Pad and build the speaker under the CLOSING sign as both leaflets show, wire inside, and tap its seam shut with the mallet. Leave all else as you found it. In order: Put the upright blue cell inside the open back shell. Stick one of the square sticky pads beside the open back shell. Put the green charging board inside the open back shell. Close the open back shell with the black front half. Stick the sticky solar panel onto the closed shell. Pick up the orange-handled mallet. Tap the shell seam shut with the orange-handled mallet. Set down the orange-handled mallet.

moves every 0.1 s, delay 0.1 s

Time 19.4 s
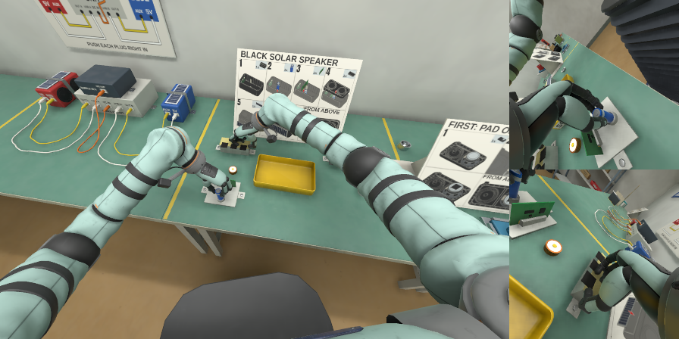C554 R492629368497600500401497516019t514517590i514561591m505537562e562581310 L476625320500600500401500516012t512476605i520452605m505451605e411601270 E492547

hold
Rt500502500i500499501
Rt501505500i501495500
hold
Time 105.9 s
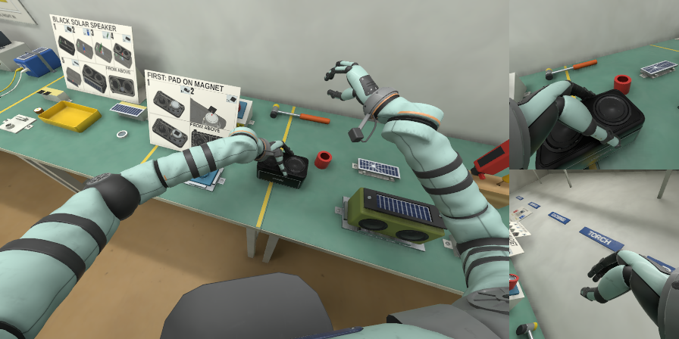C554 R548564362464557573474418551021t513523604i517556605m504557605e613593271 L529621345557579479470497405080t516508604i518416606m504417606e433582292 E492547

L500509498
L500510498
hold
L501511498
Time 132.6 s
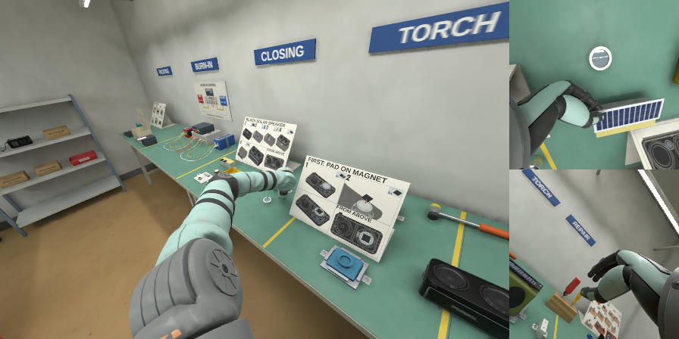C530 R631584169559557557541418540021t513523604i517556605m504557605e536563098 L516636438507528596502404528000t513466604i518455605m503455605e469573356 E564527

Lt501488496i499507498m501506498
Lt501490497m501505498
Rt500493501i500509501m500503501 Lt501490496
Rt500476501i500524499m499517501
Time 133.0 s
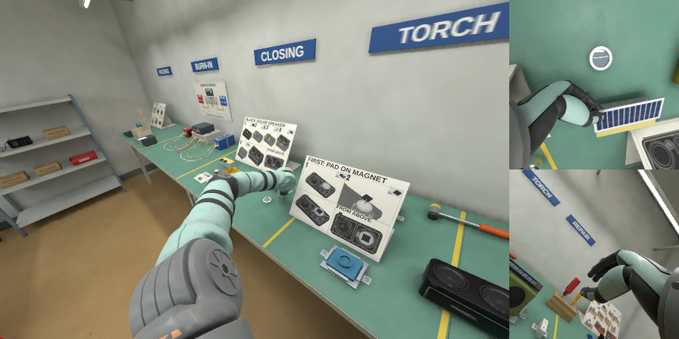C530 R631584169559557557541418540021t513523604i517556605m504557605e535563098 L516636438507528596502404528000t513466604i518455605m504455606e469573356 E564527

Rt500459494i500539493m499533497 Li499506497
Rt500457486i500542486m500544489
Rt499469485i500528487m500537485
Rt499483488i500515490
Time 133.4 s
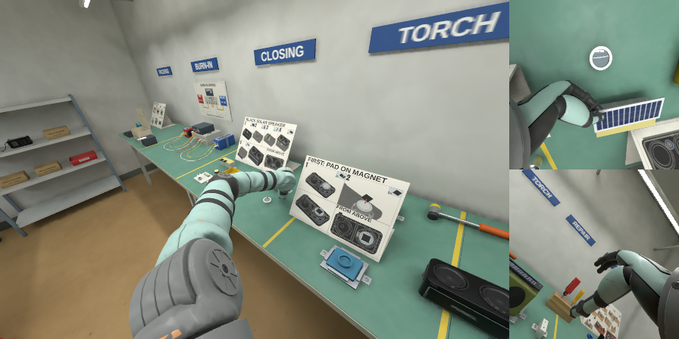C530 R631584169559557557541418540081t513486601i518594600m503588603e535563098 L516636438507528596502404528000t513466604i517455605m504455606e469573356 E564527

Rt501493494i500507495
Rt501497497
E499501
Rt500500499 E484503
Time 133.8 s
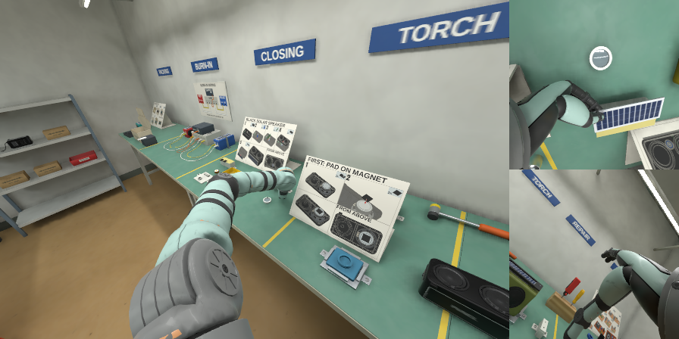C530 R631584169559557557541418540081t513469590i518610590m503610591e535563098 L516636438507528596502404528000t513466604i517455605m504455606e469573356 E564527

E457507
E423512
E392517
E370521
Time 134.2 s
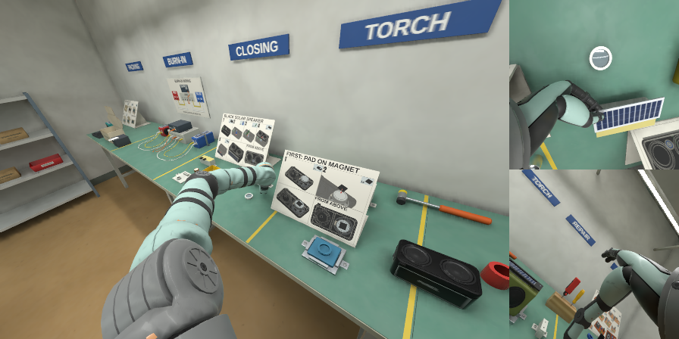C532 R639583190549557565534418546081t513469589i518610590m503610591e555562105 L483635438492528596498404528000t513466604i517455605m504455606e449572350 E555528

E360523
E363522
E378519
E405515
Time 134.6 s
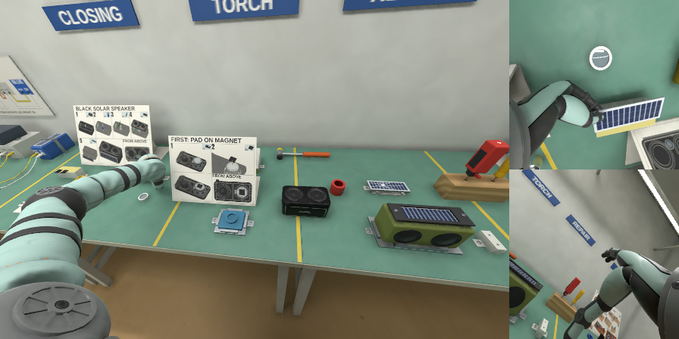C541 R637580274505557582503418557081t513469589i518610590m503610591e614560158 L370632395440528575483404522000t513466604i517455605m504455606e391570302 E521534

E441510
hold
hold
hold
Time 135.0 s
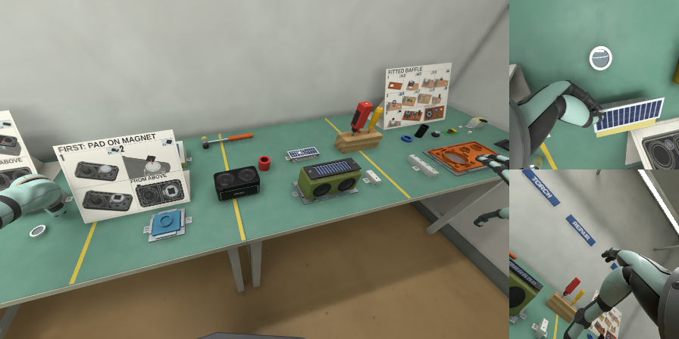C544 R615579317478557579485418555081t513469589i518610590m503610591e631558199 L324631345419528552477404515000t513466604i517455605m504455606e373568264 E502537

hold
hold
hold
R495500505499500500500 L500495499
R489501513t500500501i500499501 L501492498
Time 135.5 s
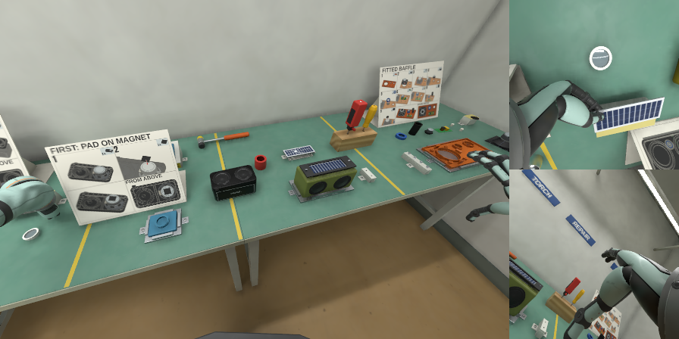C544 R614579319477558579484418555081t513469589i518610590m503610591e632558200 L322631343419528551477404515000t513466604i517455605m504455606e373568262 E502537

R484502519498500500500 L506492495
R480503523496500499500i500498501 L510493491
R476504526496499499500t500501500i500499500m500499501 L513492486t502489496i500507497m500506497
R472505527496499499500i500499501m501500500 L514491482501499500500t502488496i500508497
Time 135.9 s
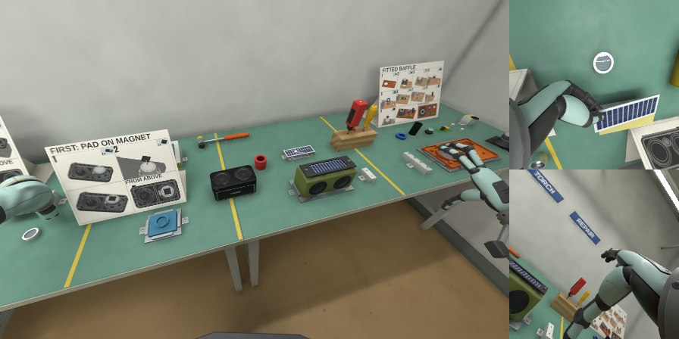C544 R606581328477561576483421559081t513469590i518609591m503610591e633565208 L326628340419527551477404515000t513466604i517455605m504455606e371565259 E502537

R470505528495500499500t500503502i500497502m500499501 L511488479500496500500t502486495i500509497m500507497
R469506528494500499500t500501502i500499501m500498502 L507484479500494499500t501485494i500509496
R468506527495500499500t500503503i500497502m500498501 L505479482500493499500m500505498
R469506526495500499500t500500501i501500500m500499502 L504473486500492499500i499509496
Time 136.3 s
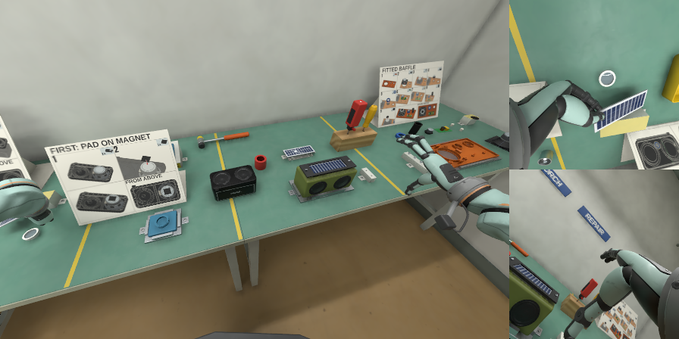C544 R592584341478567571482426564081t513471591i518607592m503609592e632577224 L330622331416527546476404513000t514466604i518455605m503457605e368557252 E502537

R470505524495499499500t500503502i500497502m500499501 L503465495502493497500
R470505522495499500500t500500499i500501500m500501500 L503458504505495495500
R471505519496500500500t500500499m500499501 L505453512507495493500
R473505518496500499500i500501499m500499500 L507451517508495492500
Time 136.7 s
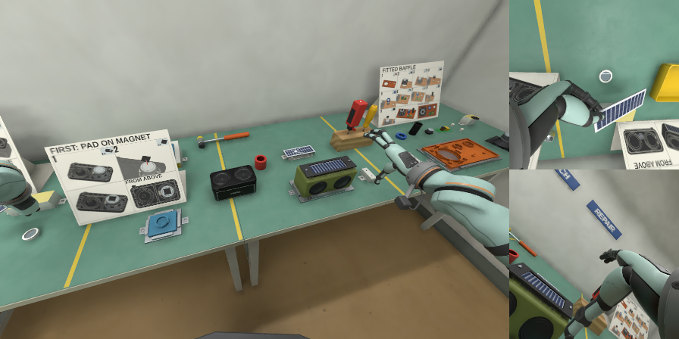C544 R579588352478572566480431569081t513472592i518606593m503608593e627586241 L332607330413530540470405506000t514466604i517455605m503457605e367547249 E502537

R474504517496500499500t500500501m500498501 L510452518508494492500t500487495i500508497m501504498
R474504516496500499500i500499501 L513453518509493490500t500489496i500507497m501503498
R475505514496499500500t500502501i500497502m500499501 L516454518510493489500
R475504513496499500500t500501501i500499501 L519457517510492489500
